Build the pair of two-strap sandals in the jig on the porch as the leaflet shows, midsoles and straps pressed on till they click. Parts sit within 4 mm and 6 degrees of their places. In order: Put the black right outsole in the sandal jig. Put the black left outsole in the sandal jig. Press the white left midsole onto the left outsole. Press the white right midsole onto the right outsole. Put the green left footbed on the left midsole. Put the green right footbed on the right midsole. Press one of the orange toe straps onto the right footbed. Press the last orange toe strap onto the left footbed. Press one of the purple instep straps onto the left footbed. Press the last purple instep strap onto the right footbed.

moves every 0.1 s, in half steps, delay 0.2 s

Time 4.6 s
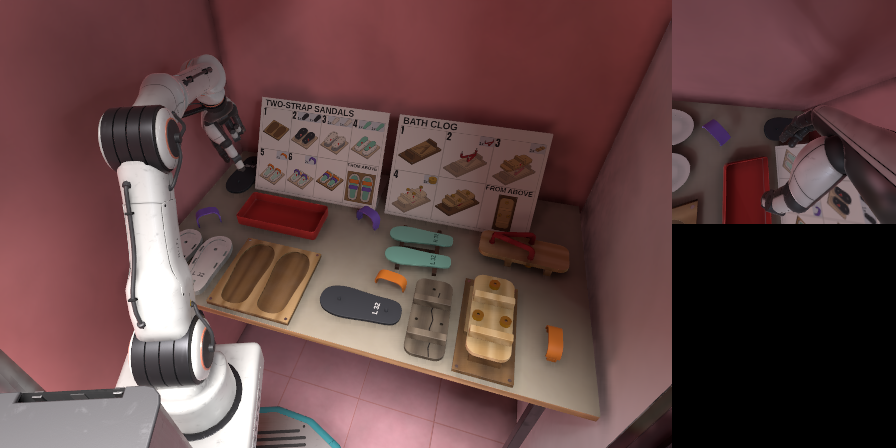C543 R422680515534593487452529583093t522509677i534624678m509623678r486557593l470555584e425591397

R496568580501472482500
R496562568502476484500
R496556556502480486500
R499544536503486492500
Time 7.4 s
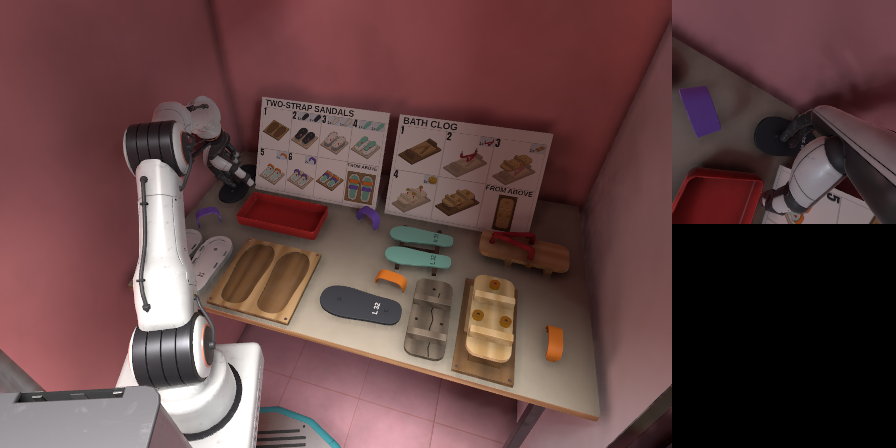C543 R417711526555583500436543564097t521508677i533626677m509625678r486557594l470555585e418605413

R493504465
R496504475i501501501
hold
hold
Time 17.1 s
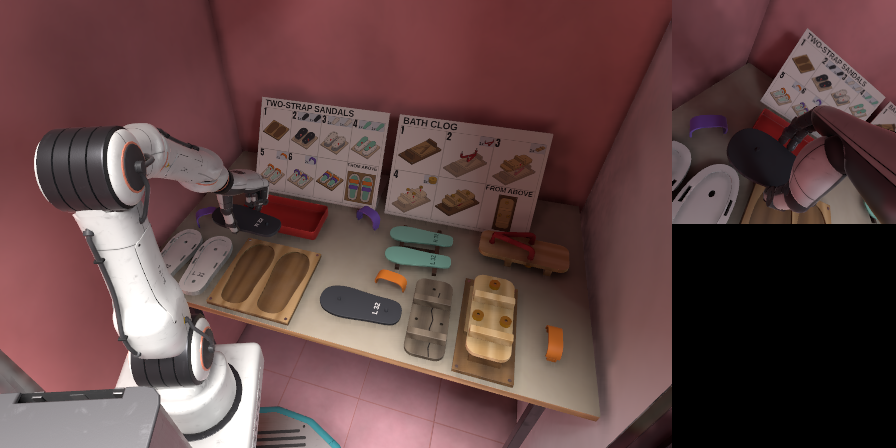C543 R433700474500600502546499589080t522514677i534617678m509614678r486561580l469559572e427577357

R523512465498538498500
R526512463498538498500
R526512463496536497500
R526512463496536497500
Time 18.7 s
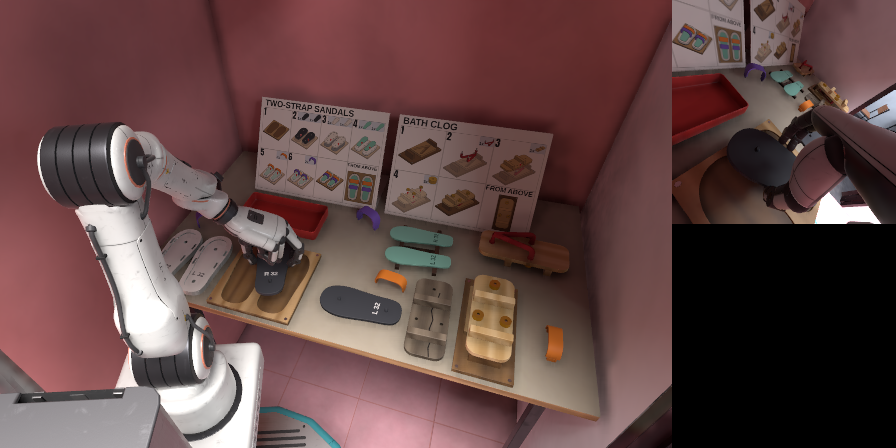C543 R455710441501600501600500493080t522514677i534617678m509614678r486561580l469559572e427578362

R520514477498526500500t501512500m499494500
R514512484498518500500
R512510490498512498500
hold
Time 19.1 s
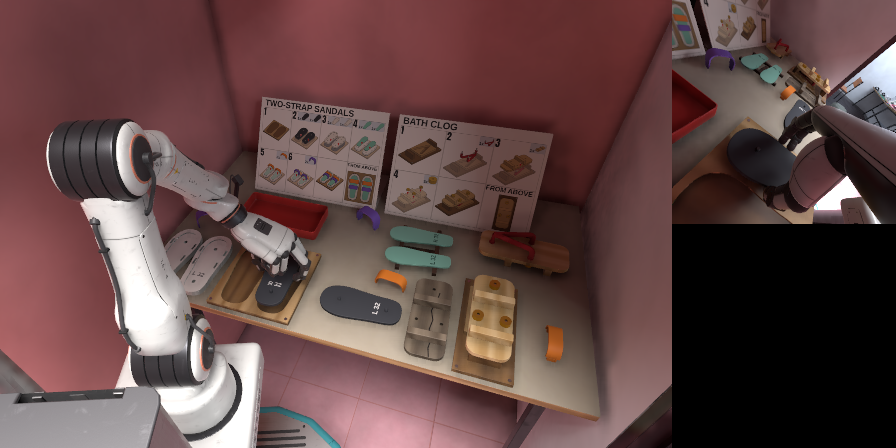C543 R460713435500600500596500471080t522514677i534617678m509615678r486561580l469559572e427578365

hold
R500502500
hold
hold
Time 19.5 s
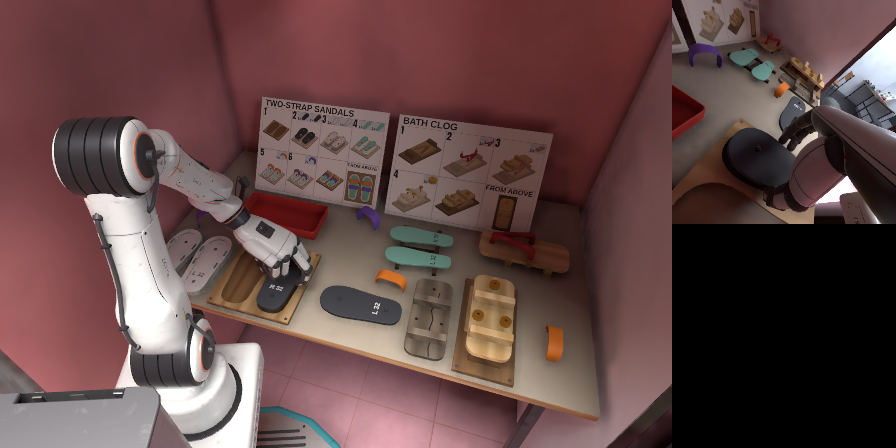C543 R461714434501600500595499468080t522514677i534617678m508614678r486561580l469559572e427578367

hold
R500502502
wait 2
R500514500498500502500
R500524502496500501500
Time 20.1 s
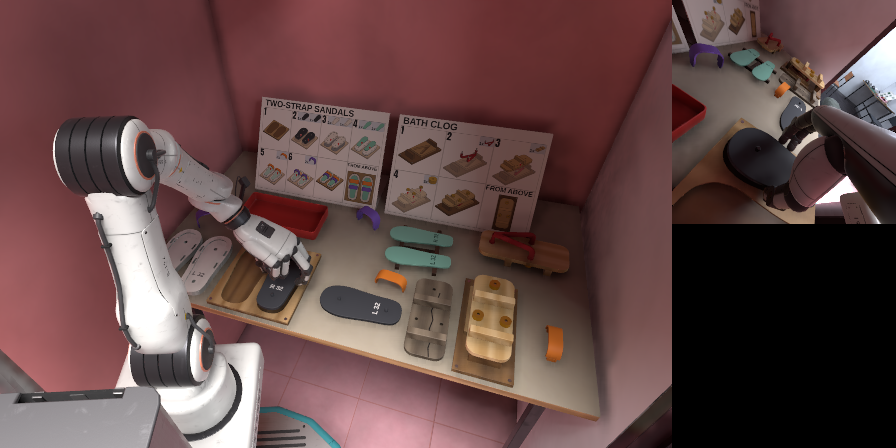C543 R461714435501600500595499468080t522514677i534617678m508614678r486561580l469559572e427578367

R502520502
R502512500
R500508500
hold
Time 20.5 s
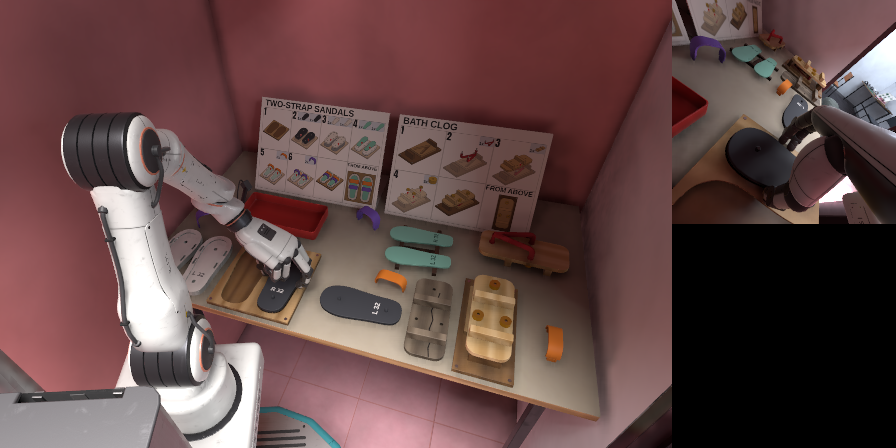C543 R461718435501600498595499468080t522514677i534617678m508614678r486561580l469559572e427579371

hold
R500504498498500500500
hold
hold
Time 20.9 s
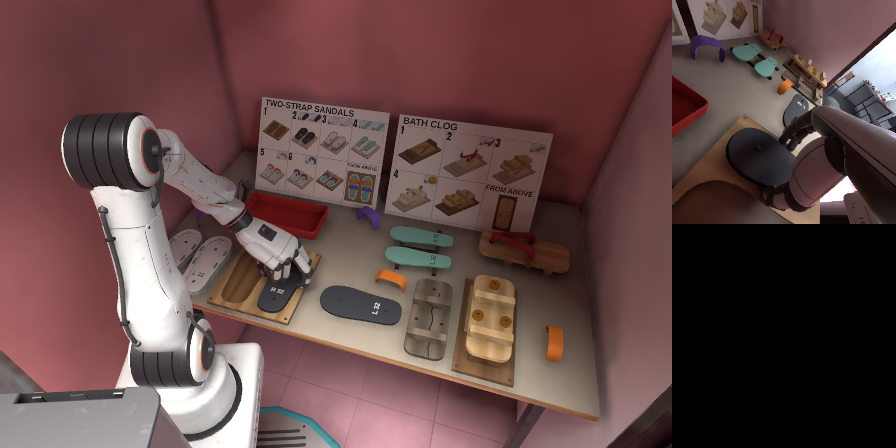C543 R461718435500600498595499468080t522514677i534617678m508615679r486561580l469559572e427579371

Rt500508500i500496500m500495499
Rt500503500i500499500m500498500
Rt500499500i500501500m500501500
R500506500t500499500i500501500
Rt500498500i500502500m500502500
Rt500497500i500502500m500502500
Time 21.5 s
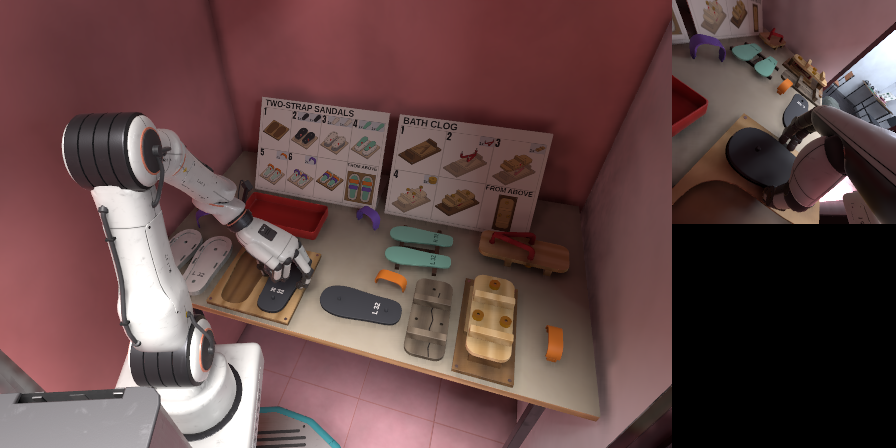C543 R461718435500600497595499468082t522513677i534618678m508616679r486561580l469559572e428579371

Rt500493500i500506500m500508500r500499502l500499502
Rt500491500i500507500m500511500r500500505
Rt500491500i500505500m500510499r500498505l501497507
Rt500494500i500501500m500507499r500498509l501499505
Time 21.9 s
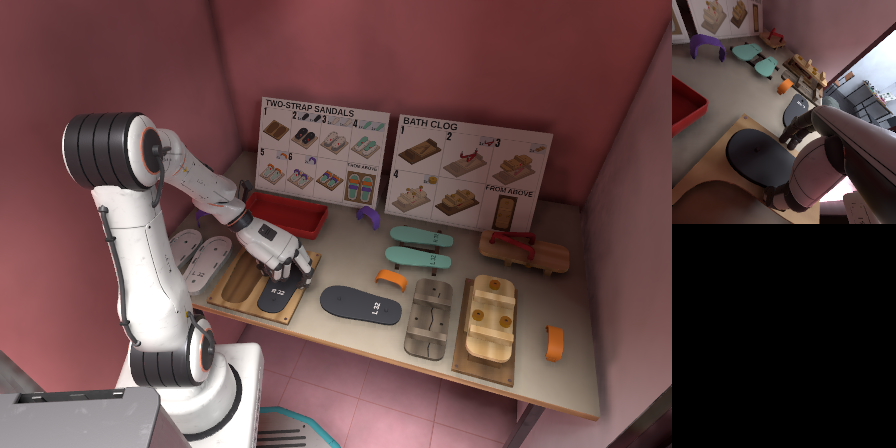C543 R461718435500600497595499468089t521511677i534622678m509620679r486560581l469559573e427580371

R500504498t500501500i500499500m501504499r500498508l502497505
Rt500501500i500501500r500498508l501499507
Rt500505500i500499500m500496500r500499503l501499504
Rt500508500i500497500m500494500r500500497l500501499
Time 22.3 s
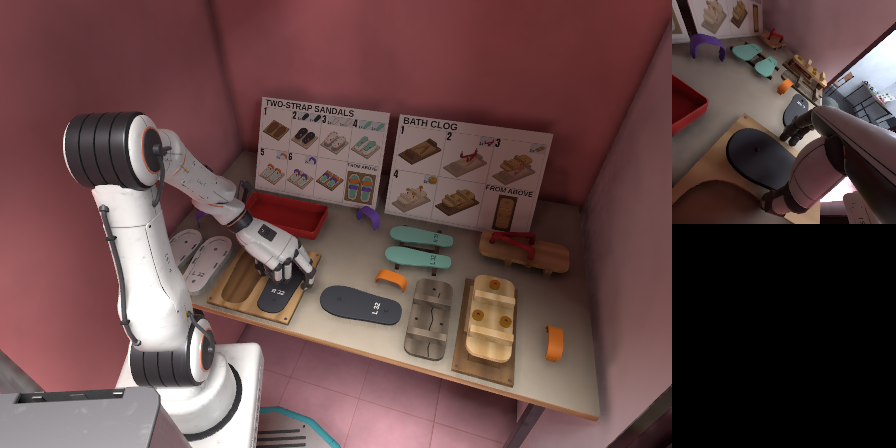C543 R461718435500600497595499468101t521504677i534625678m509629677r486558589l469556579e427580372

Rt500510500i499496500m500493500l501501496
R500500500m500494500r500500496
R502488500r500500496l501501497
R508474499500498500500t500508500i500498500r500501496l501501497
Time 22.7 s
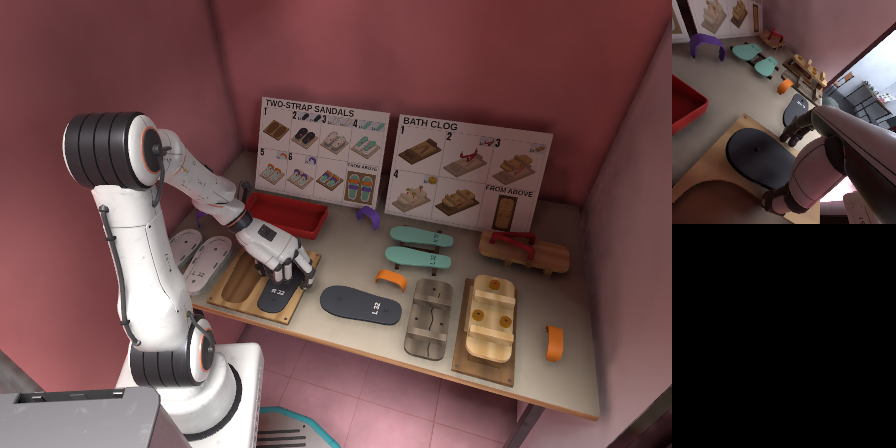C543 R461718435500600497595499468095t521507677i534624678m509623677r486557589l470556580e427580372

R525464494500490500500t500496500i501502500m500503501r499501505l500499502
R546458489500480500500r500500507l500499504
R548462487502478500500
R525482492m500501500l500500503
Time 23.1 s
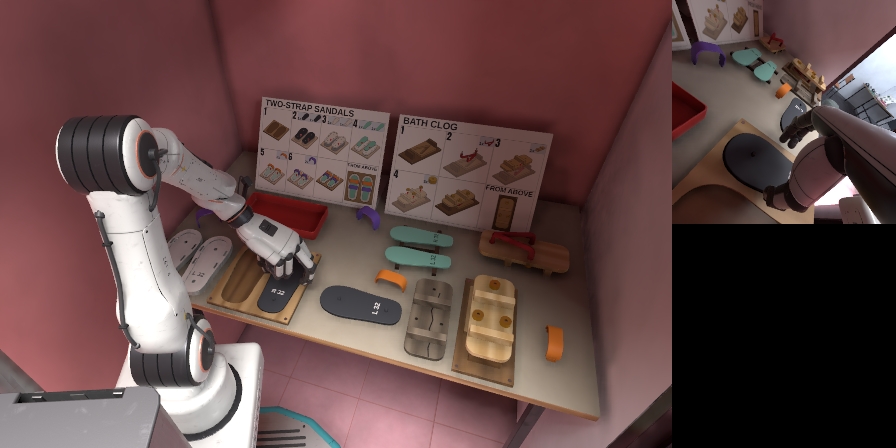C543 R464713434500600497596499471086t522514677i533622678m509622678r486558587l470557578e428578366

hold
Rl500500503
R502498500500500500500
R510490501500496502500
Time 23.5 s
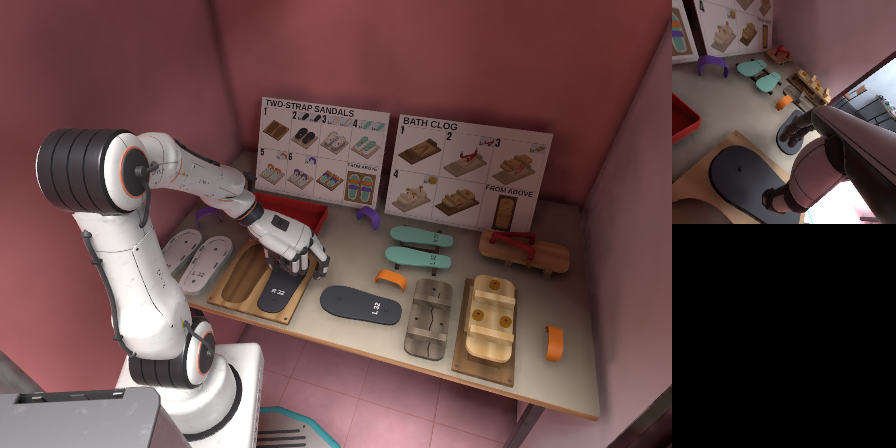C543 R470708433500600498598500481094t521509677i534624678m509624678r486558593l470556583e428577357

R522482499500492500500
R537478495500486500500
R550476489502478500500
R559474484502470498500
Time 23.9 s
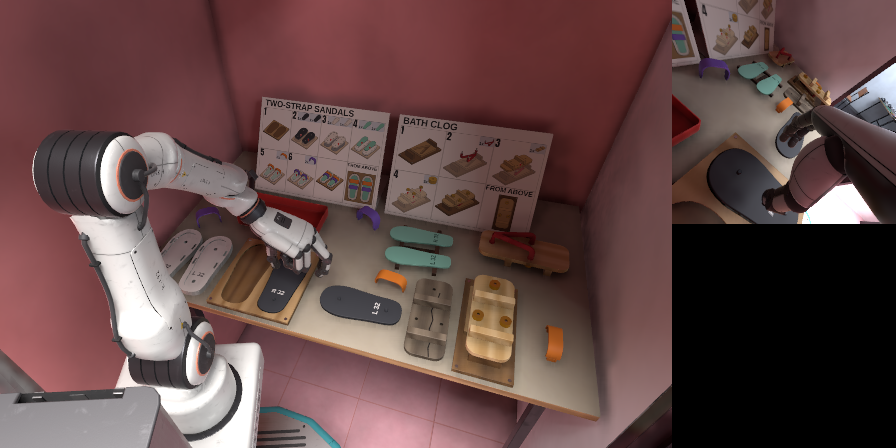C543 R473704433500600498599500485094t521509677i534624678m509624678r486558593l469556585e428577353

R558472480500466498500
R552476479500464498500
R547480483502466498500
R541484482502466498500
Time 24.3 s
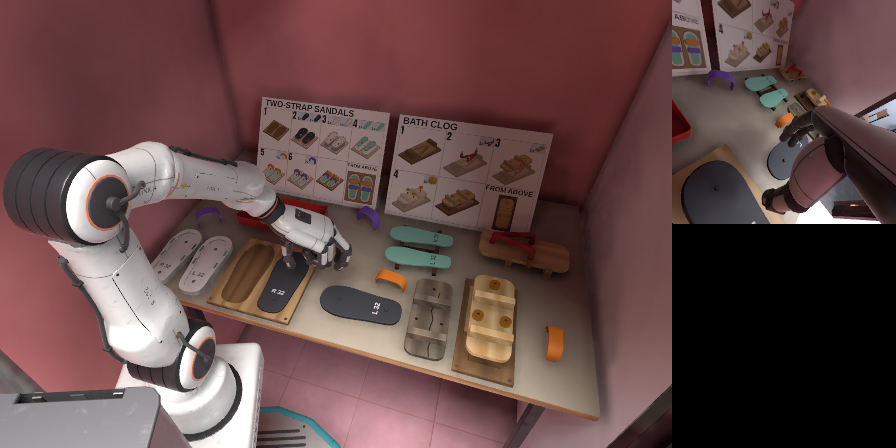C543 R484699430499600498600501505094t521509677i534624678m509624678r486558593l469556585e426577343

R537484483503464496500
R533488483503466496500
R529490484500468498500
R524494485500470498500
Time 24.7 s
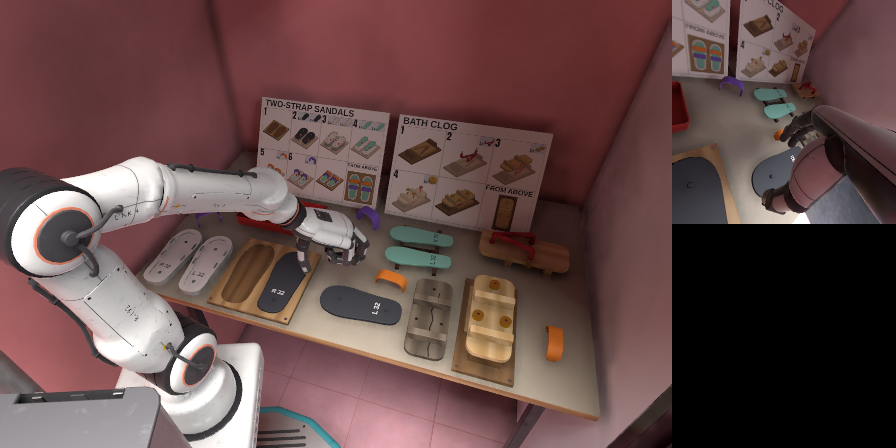C543 R495695425500600499593501536094t521509677i534624678m509624678r486558593l469556585e418578334

R522494487502472498500
R518498488502476498500
R516500490502478498500
R513500492502480500500
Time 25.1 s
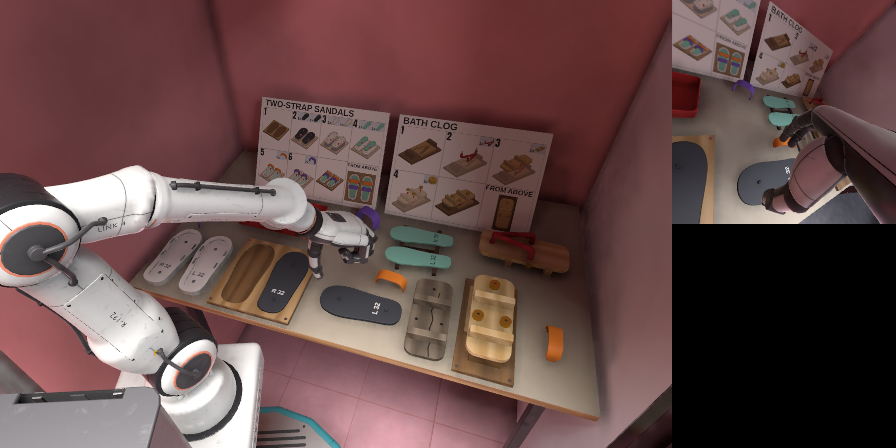C543 R500693422501600499583500556094t521509677i534624678m509624678r486558593l469556585e414579334

R513502492500480500500
R513504492500480500500
R511504492500478500500
R511504492502478498500
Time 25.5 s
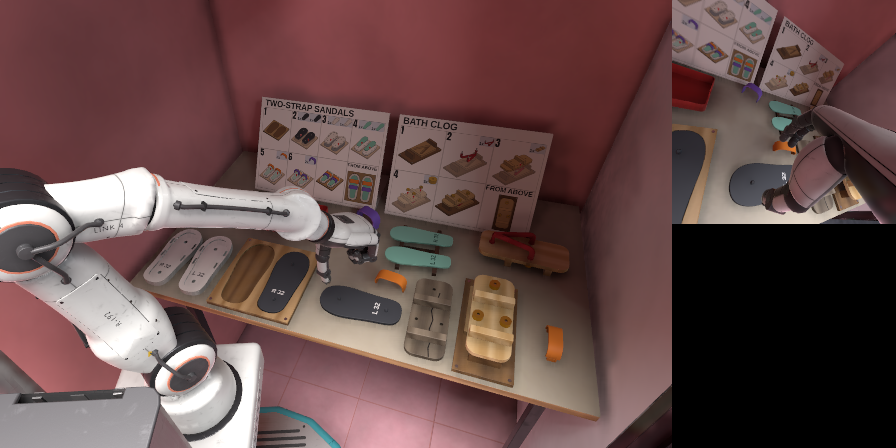C543 R503693420501600500573500569094t521509677i534624678m509624678r486558593l469556585e413578337

R511506492502478500500
R509510491500474500500
R510516489500470500500
R512524488502468500500
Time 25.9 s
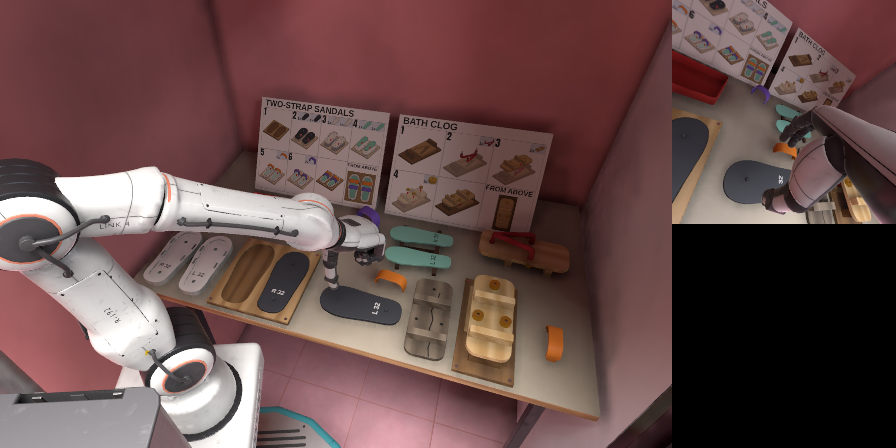C543 R505693419501600500562499579094t521509677i534624678m509624678r486558593l469556585e414578340

R512542488502466500500
R508558487502470500500
R503570490500480500500
R499568494500492500500
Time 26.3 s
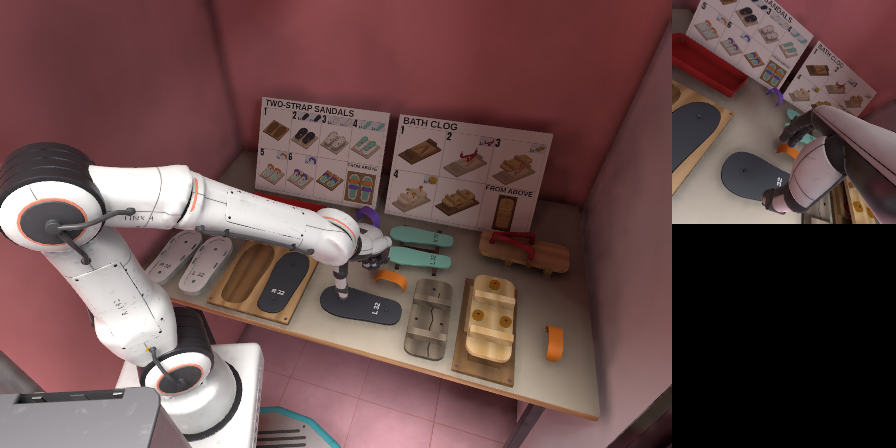C543 R508700416501600501538498592094t521509677i534624678m509624678r486558593l469556585e426577348

R497554495500498500500
R498536498
R500516500
hold
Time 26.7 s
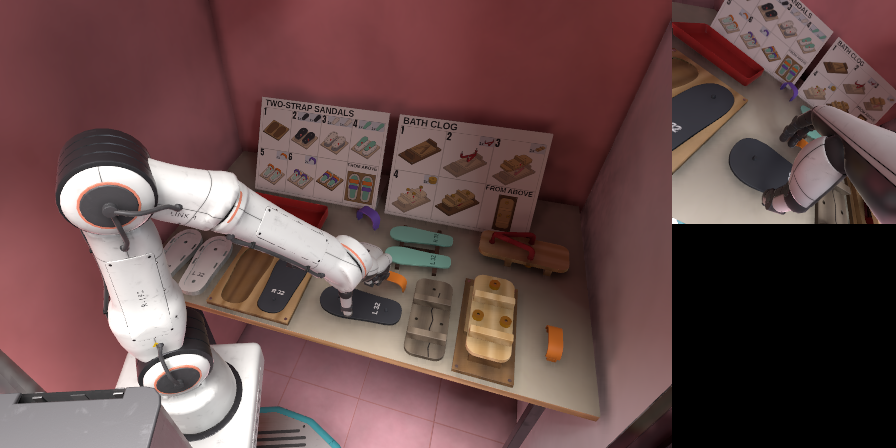C543 R508712415500600502532498595094t521509677i534624678m509624678r486558593l469556585e435577352

hold
R500512500
R500522498
R500528498
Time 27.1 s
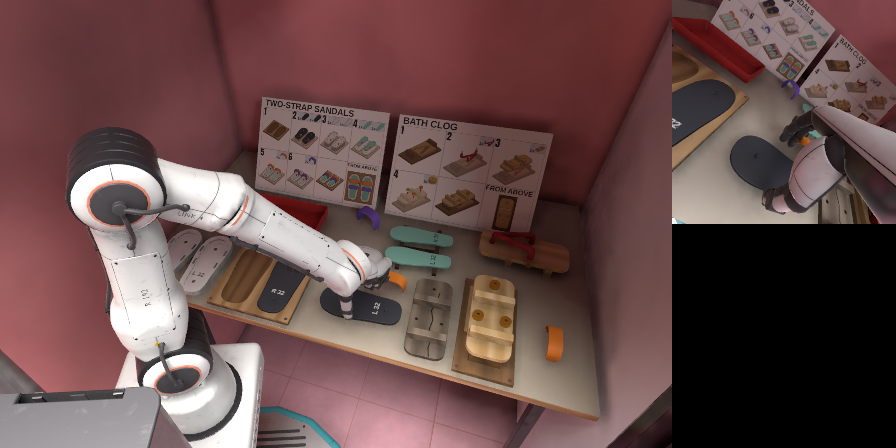C543 R508714415501600502532498595094t521509677i534624678m509624678r486558593l469556585e437577353

R500528498
R500524500500498498500
R498518500
hold
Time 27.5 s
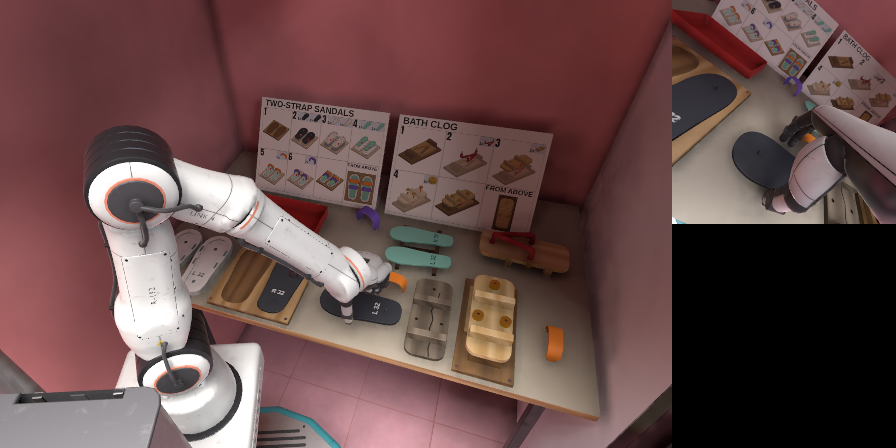C543 R508720415501600502532498595094t521509677i534624678m509624678r486558593l469556585e442578355

hold
R500504500t500502500i500498500m500497500
Rt500508500i500493500m500492500
Rt500511500i500489500m500488500
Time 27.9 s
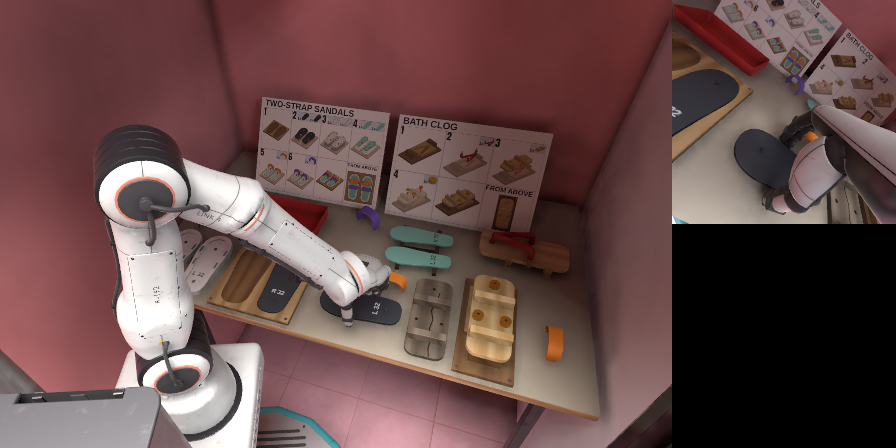C543 R508721415501600501531498595094t521509677i534624678m509624678r486558593l469556585e442578355

Rt500511500i500489500m500488500
Rt500499500i499500500m500499500
Rt500504500i499501500m500500499l501500499
Rt500508500i499499500m500499499r500500497l501500497
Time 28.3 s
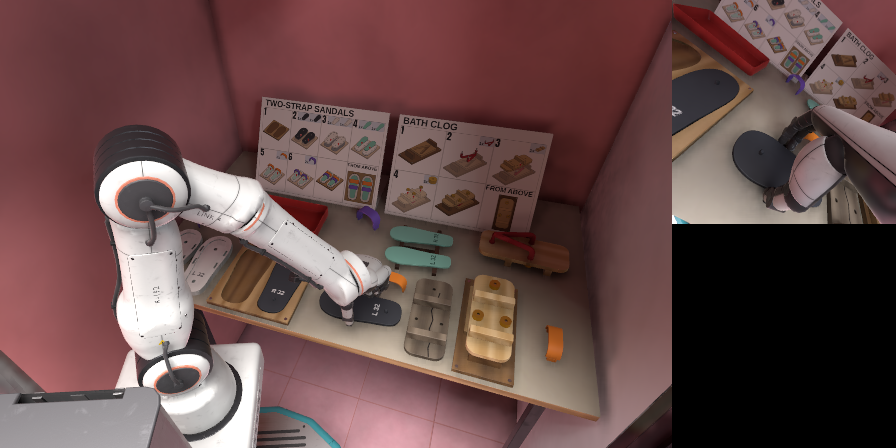C543 R508721415501600501531499595082t521512677i534616678m509615679r486558593l469556585e442578355

Rt500511500i500496500m500496499r500500496l501501496
Rr500500496
Rt500511499i500495499m500495499r499500496l501501496
Rr499500496
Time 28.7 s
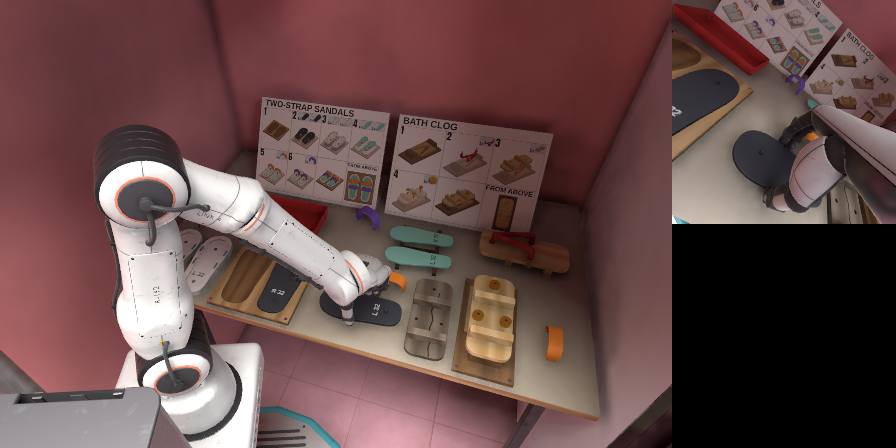C543 R508721415501600501531499595082t521513677i533617678m509616678r486557590l470556582e442578355

Rm500494499r500500496l500501497
Ri500495500r500501496l500501497
R500502502t501511500r500501496l500501497
R500494502
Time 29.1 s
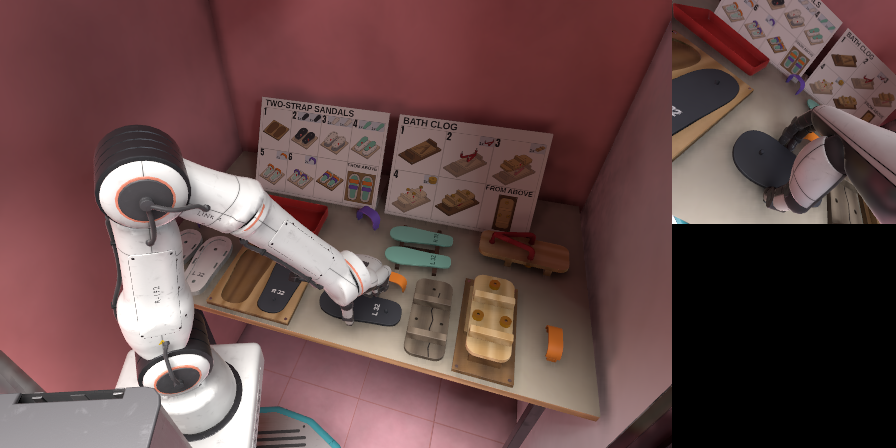C543 R508721415501600501531498595081t521513676i534616678m509615678r486557586l470557578e442578355

R500482500r500501496l500501497
R500462500
R500442502500502500500
R499420506500504500500r499502499l500501499
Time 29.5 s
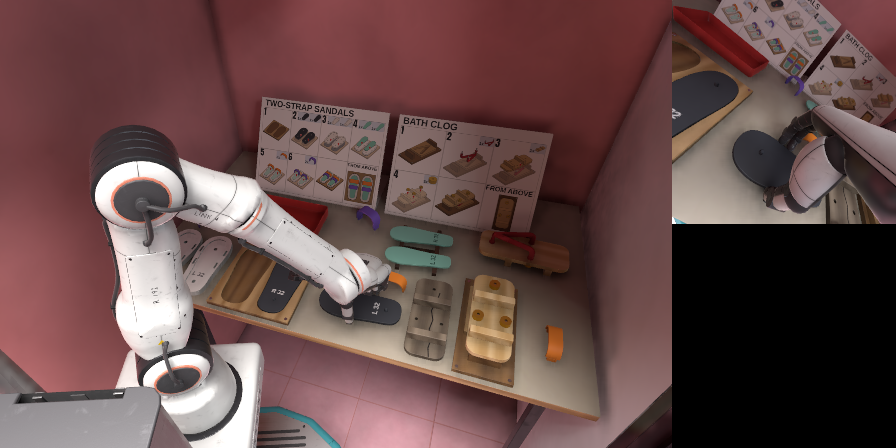C543 R508718415501600502531498595081t522513677i534616678m509615678r486559581l469559574e438577353

R497408510500508502500
R490408515498516502500
R483422518498524502500
R479442519500526500500
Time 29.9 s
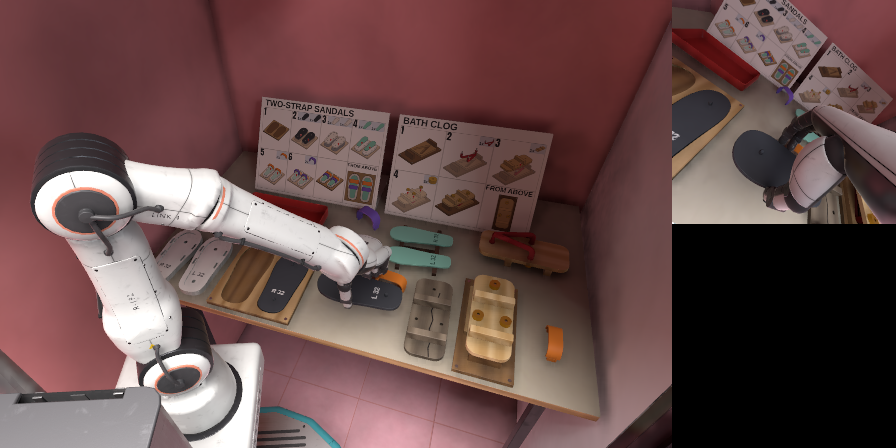C543 R507700416502600502536498593081t522513677i534616678m509615678r486560580l469560573e422577346

R477466517500526500500
R475480517500526500500
R477486517500524500500
R478492515500524500500
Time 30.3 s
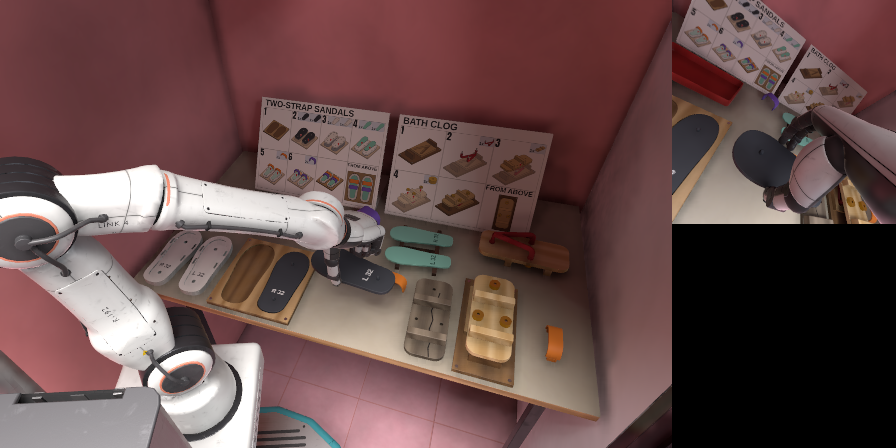C543 R503689420501600501552498585081t522513677i534616678m509615678r485560580l469560573e412578339

R478496513500524502500
R476498513500522502500
R476500515500520500500
R476504515500520500500
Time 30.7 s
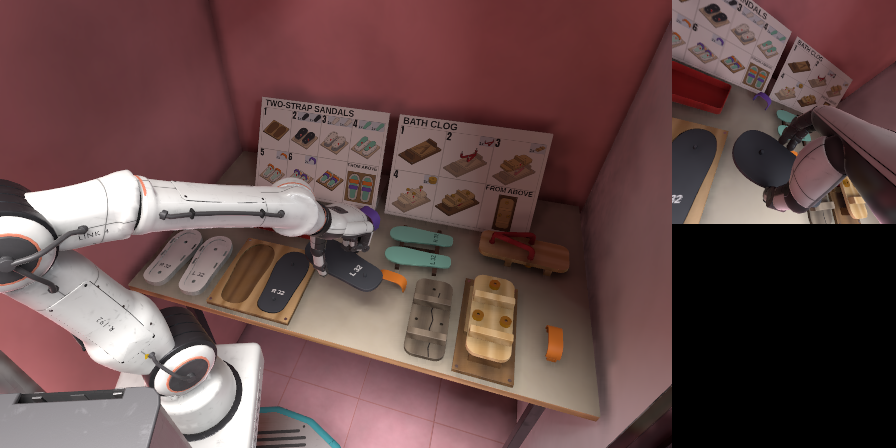C543 R497687423501600501569499572081t522513677i534616678m509615678r485560580l469560573e409580331

R474506514500522500500
R472506514500524500500
R467510515498526500500
R463514519498530500500
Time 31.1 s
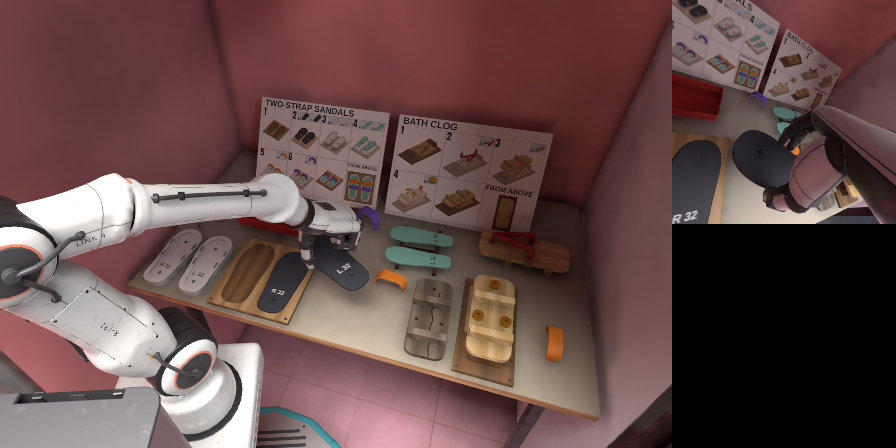C543 R492687426501600501580498560081t522513677i534616678m509615678r485560580l469560573e412581326

R456516522500532500500
R450518523500534500500
R446524524500536502500
R442528526500536502500
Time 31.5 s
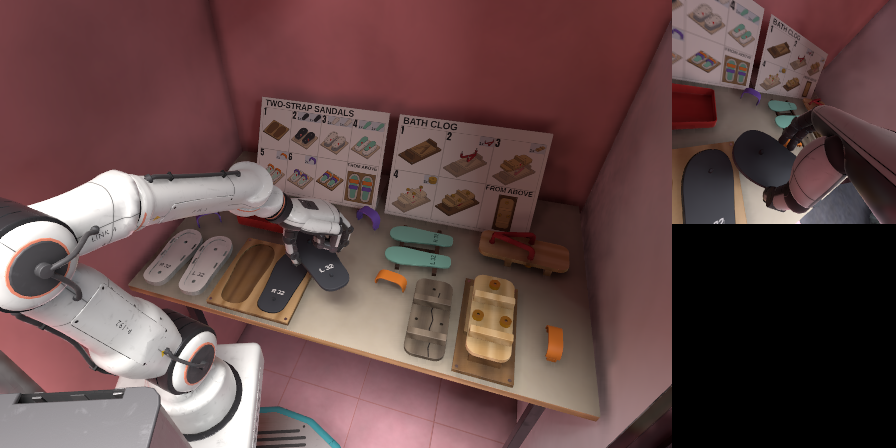C543 R483689430502600501592498540081t522513677i534616678m509615678r485560580l469560573e420579328

R438532525498534502500
R432536524497536504500
R427540526499536504500
R423544527499536504500
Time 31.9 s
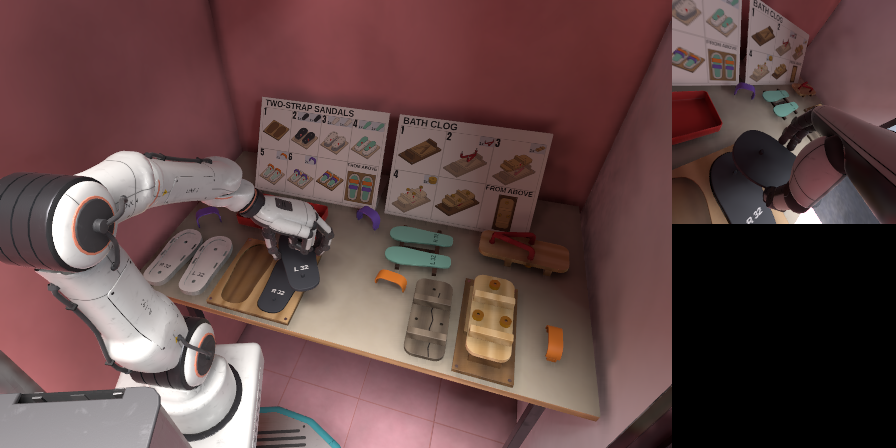C543 R470695436503600500599497513081t522513677i534616678m509615678r485560580l469560573e427577342

R417550528499536504500
R413552528497534504500
R418550522497530506500
R427546517499526506500
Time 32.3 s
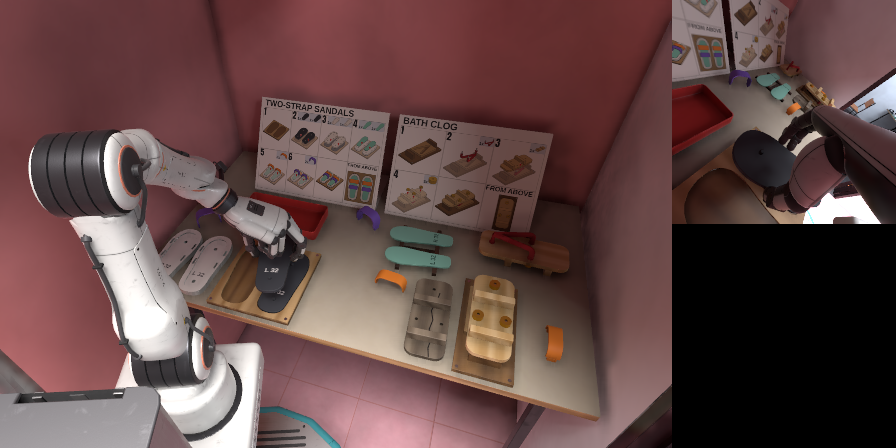C543 R452704442504600501599497485081t522513677i534616678m509615678r485560580l469560573e425578364

R446538510499518506500
R465530505499510506500
R482520501499506504500
hold
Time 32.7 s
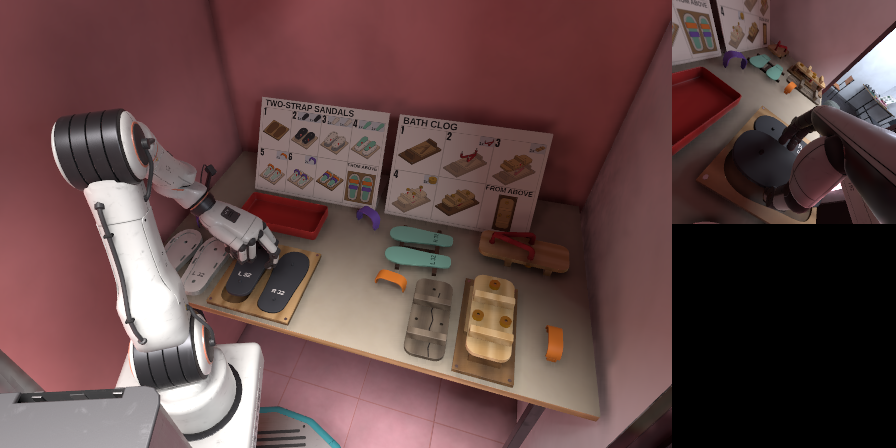C543 R438712446503600499595497469081t522513677i534616678m509615678r485560580l469560573e420581377

hold
hold
hold
R500510498499500504500
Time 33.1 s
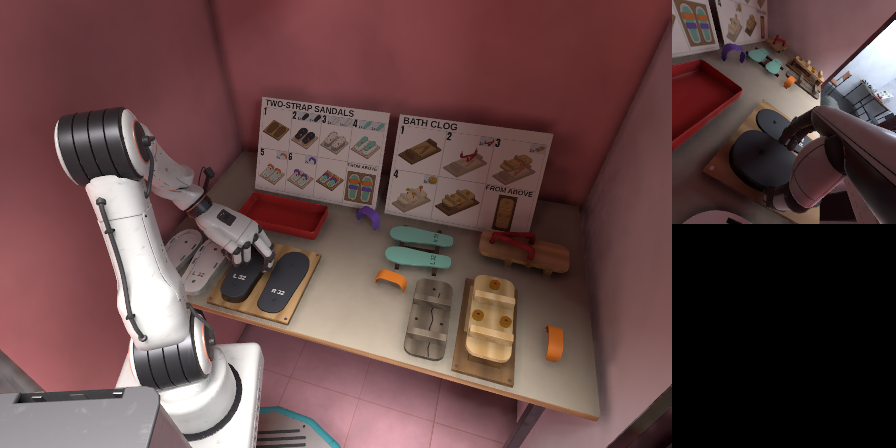C543 R437714446502600499594498467081t522513677i534616678m509615678r485560580l469560573e420582378

R500518498
R502518500500498502500
R500512500
R500506500
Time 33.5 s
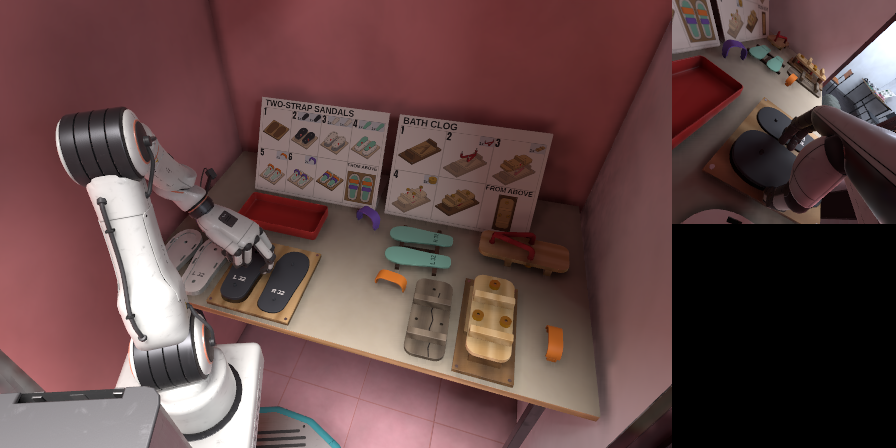C543 R436716446500600499594499467081t522513677i534616678m509615678r485560580l469560573e420582379

hold
hold
R500502498t501508500i499496500m500497500
Rt500503500i500499500m500499500
Rt500499500i500501500m500501500
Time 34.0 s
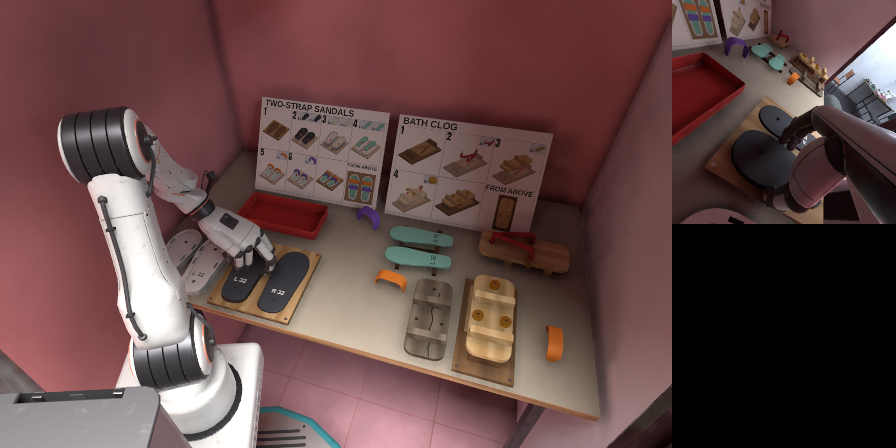C543 R436717446500600499595500468081t522513677i534616678m509615678r485560580l469560573e420582379

R500502500t500499500i500501500m500501500
Rt500498500i500502500m500502500
Rt500497500i500504500m500504500r500499501l500499501
Rt500494500i500508500m500509500r500499502l501497504
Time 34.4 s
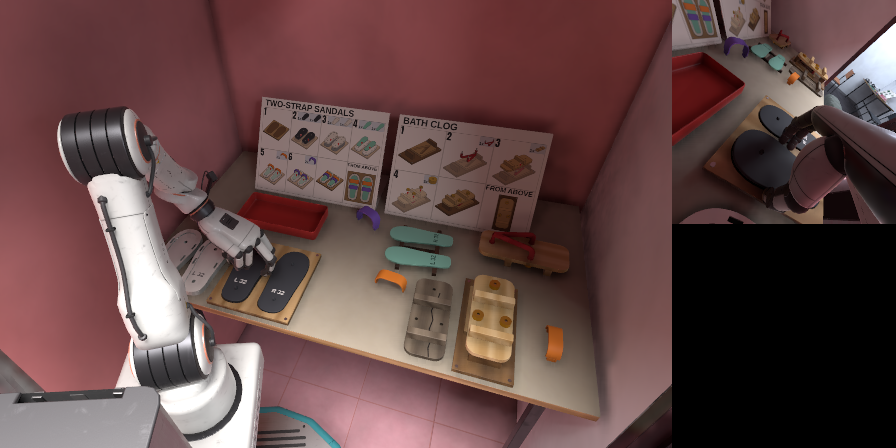C543 R436717446500600499595500468083t522512677i534617678m510616678r485560580l469560573e420582380

Rt500496500r500498509l502495506
Rt500498500r500499507l501499506
Rr500499504l500499503
Rr500500503l500500502
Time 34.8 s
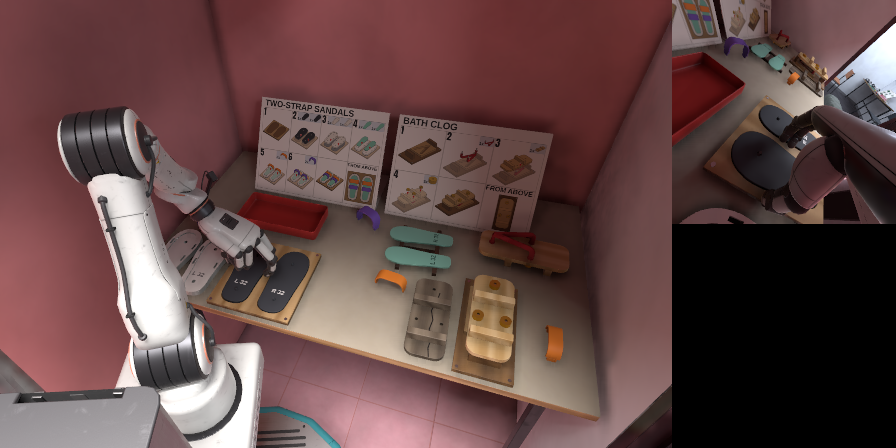C543 R436717446500600499595500468096t522507677i534624678m510625678r486558585l469556577e420582380

Ri500502500r500500503l500500502
Rr500500503l501500502
Rr500500503l501500502
Rr500500503l501500502
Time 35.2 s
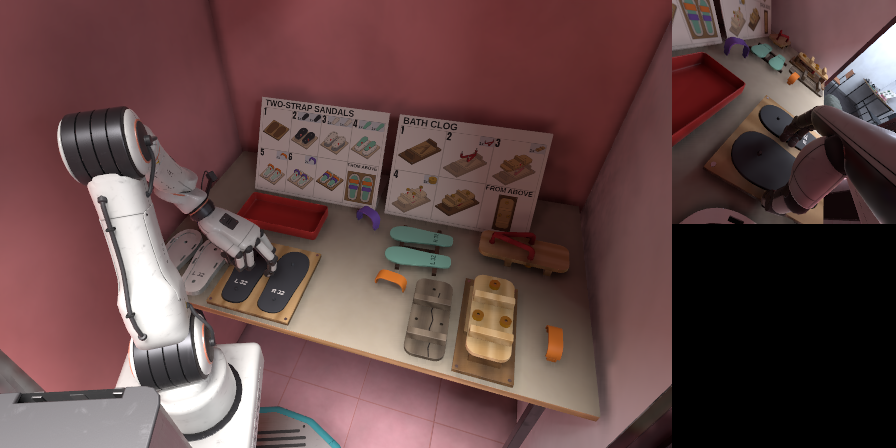C543 R436717446500600499595500468096t522507677i534624678m510625678r486558591l469556581e420582380

Ri500503500l501500502
Rr500499502l500500502
R502502498
hold
Ri500503499
Ri500504499
hold
